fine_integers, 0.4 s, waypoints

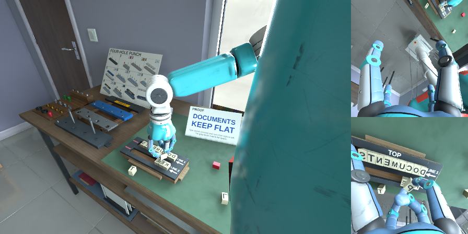R 349 -390 90, -1 1 -100, -87 49 1, 73, tips 0 -104 100, 16 0 124, 0 -17 79, -16 0 125. L 348 -67 477, 0 0 -100, 0 -100 0, 126, tips 0 73 123, 73 0 123, 0 -73 123, -73 0 123. Base. Head -60 32. Camera 121 -78 466, 42 -73 -53, -87 -50 0
34943,-39011,8984,15784,-27123,-157,7295,0,-10372,10046,1585,0,12437,0,-1738,7924,-1647,0,12453,34812,-6674,47742,-31414,3,13,12610,0,7271,12313,7281,0,12308,0,-7279,12309,-7279,0,12308,0,0,0,-10480,5599

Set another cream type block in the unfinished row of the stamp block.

37695,-38190,8629,21815,-22537,-144,7280,0,-10430,10090,825,0,12129,0,-1722,7966,-914,0,12182,34798,-6678,47734,-31415,5,14,12610,0,7274,12311,7281,0,12307,0,-7281,12308,-7280,0,12308,-4,-1,-1,-10474,5598
